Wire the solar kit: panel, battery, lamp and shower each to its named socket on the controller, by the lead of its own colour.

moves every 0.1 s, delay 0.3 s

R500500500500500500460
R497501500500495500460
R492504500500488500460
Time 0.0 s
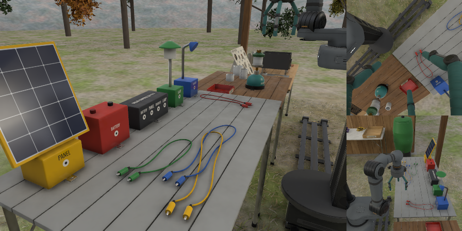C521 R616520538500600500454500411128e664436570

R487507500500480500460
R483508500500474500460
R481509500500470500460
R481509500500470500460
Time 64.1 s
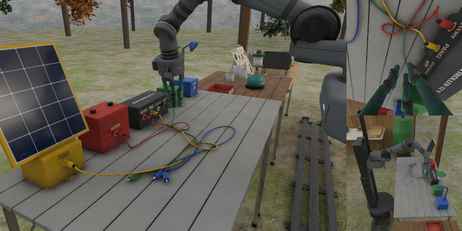C521 R504582484507597521423519439027e537473445

R479500438495477500500
R479500439495477499500
R481501440495478499500
R482501440495478499500
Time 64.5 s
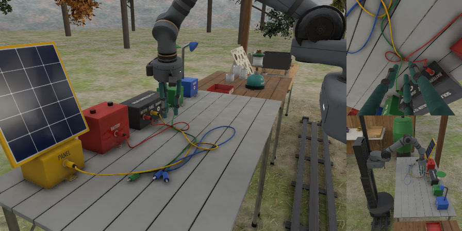C521 R496582458500599517448515416040e535468432

R481500440495478499500
R480500439496477499500
R481500440496478499500
R481500439496478498500
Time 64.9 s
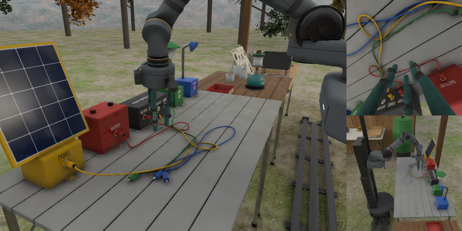C521 R488582431497599510479509403040e530467418

R482500441496478498500
R482501441496478498500
R483501444497479497500
R486500455497483498500
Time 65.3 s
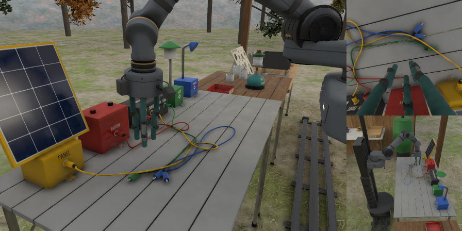C521 R479582401497600503518504402040e525468403

R490500468498488499500
R495500485499494500500
hold
hold
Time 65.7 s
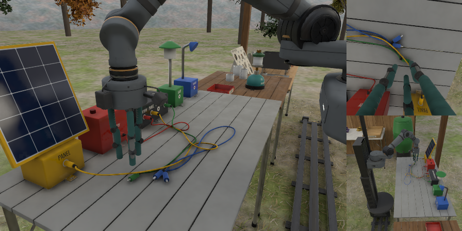C521 R474582384500600500539500408040e519472391

hold
hold
R505503508500500500490
R511507518500501500500
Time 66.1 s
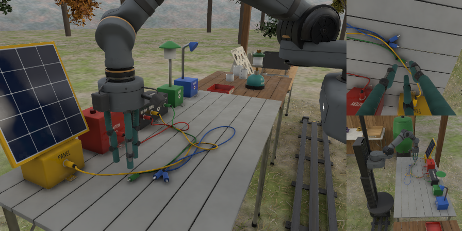C521 R473582383500600500540500409040e519473391

R515510525
R516511526
R513513520e506505516
R508515512500501499500
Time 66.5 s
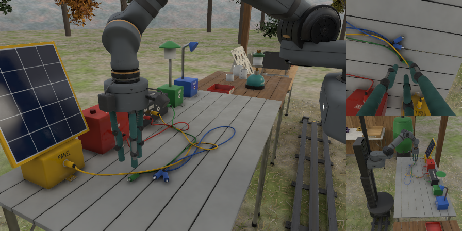C521 R478586391500600500540500408030e521472395

R504516506
R501515501
R500509498
R500503495
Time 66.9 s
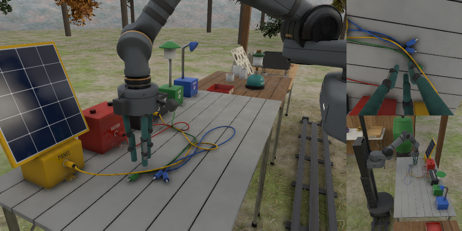C521 R481592396501600500539500408030e521475400

R499501491
R499501489
R497503489
R496505491
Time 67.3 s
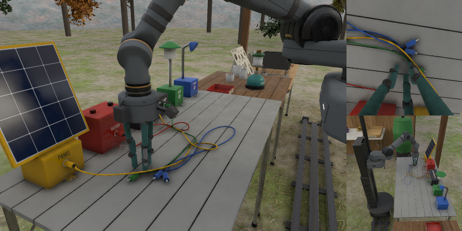C521 R481594393501600500539500408030e520477398

R495506493
R495505493500500501493
R497503495
R499502495
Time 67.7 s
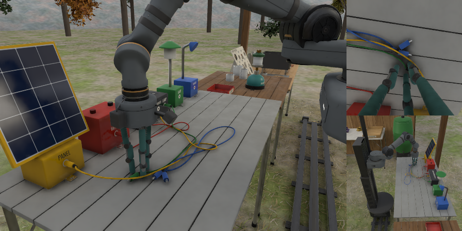C521 R479596389501600500539500408030e518479395

hold
hold
hold
R499502499500500500490
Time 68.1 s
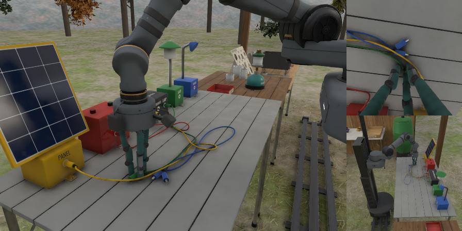C521 R479596388500600500539500408023e518480394

R499502499500500500490
R499501500500500500478
R500501500
hold
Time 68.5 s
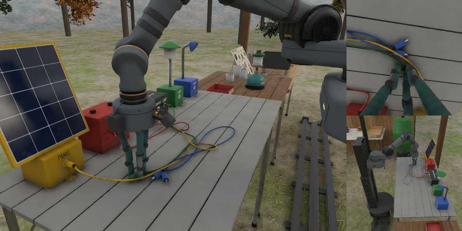C521 R479597388500600500539500408018e518480394

hold
hold
hold
hold
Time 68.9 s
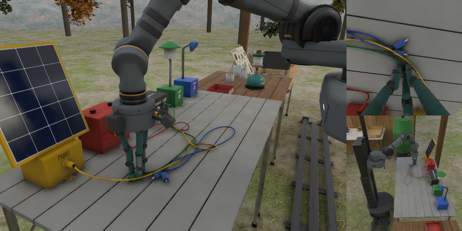C521 R479597388500600500539500408016e518480394

hold
R506500509
R512499517
R515495519
R513489517
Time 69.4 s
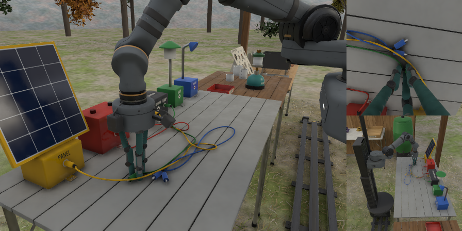C521 R480597389500600500539500408016e519479395

R508476513500502500500
R505465512501506500500
R507470524504516502500
R510483539506526505500
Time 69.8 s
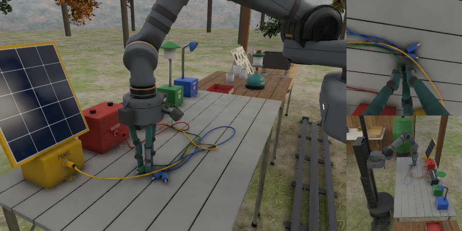C521 R485593396499600500538500408016e524473401

R512493547507531506500
R514497550508533505500
R514499548509532503500
R514499548510532502500
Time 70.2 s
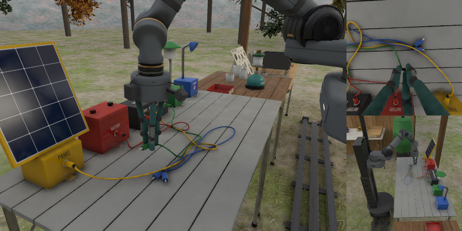C521 R489582412494599508504509400016e531464407

R514499549511533501500
R514499549511533500500
R515499550511533499500
R514498548511531498500
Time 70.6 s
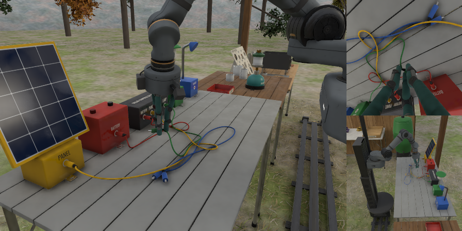C521 R494581430497598522462519410016e533464414

R512499539509526498500
R509499528506519498500
R505499515504510499500
hold
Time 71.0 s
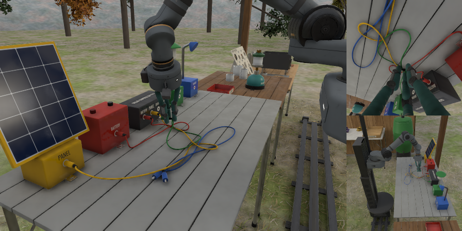C521 R501581453514593534423532445016e530469421

R500500500
hold
hold
B500494500
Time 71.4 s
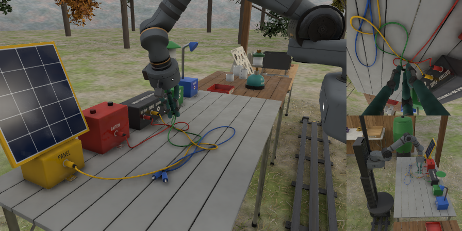C521 R503581457518592536419535453016e529471423

B500482500
B499469500
B499458500
B499449500
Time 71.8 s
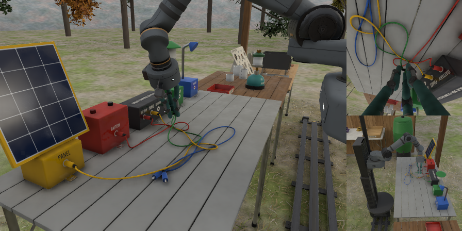C521 R504581459518591537419535453016e531471425

B499443500
B499439500
B498438500
B499439500
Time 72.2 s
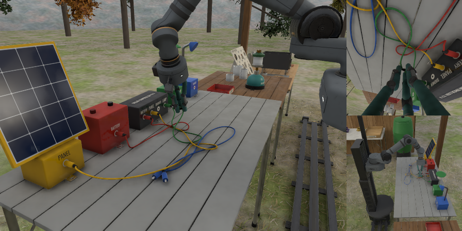C521 R514581479518591536419535453016e541471445

B500443500
R499501499500500499500 B499449500
R499500499 B498456500
B499467500
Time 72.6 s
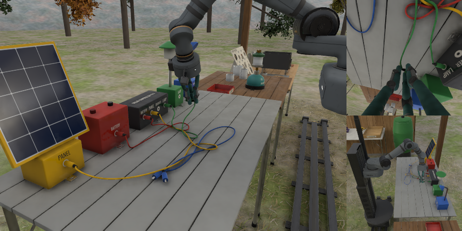C521 R525581500518592536419534453016e553471469

B500479500
B500491500
hold
hold
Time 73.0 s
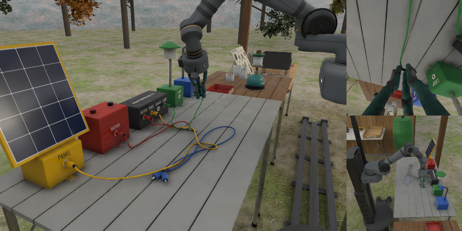C521 R533581516518592535419535453016e560471482

hold
hold
hold
hold
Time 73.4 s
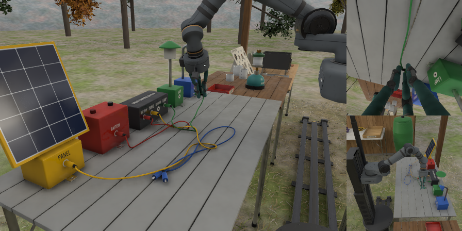C521 R533581516519591536419535453016e560471482

hold
hold
hold
hold
R492505506
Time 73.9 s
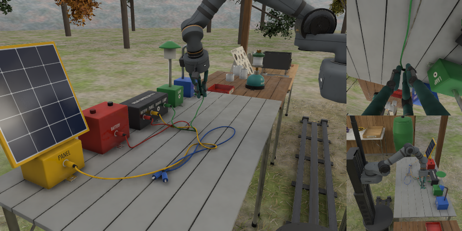C521 R533581517519591536419535453016e560471482

R483510513
R478513517
R477513517
R481509514501500501500
R485505510
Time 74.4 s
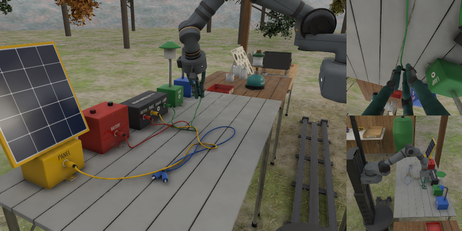C521 R527584521520592535419535453016e556478485

R488502507500500501500
R490501506
R491500505
R492500505
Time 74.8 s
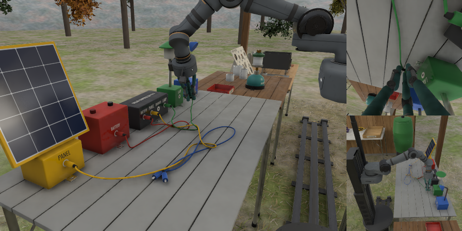C521 R521587526519591536419535453016e551485487

R492500504
R492500504
R492500504
hold
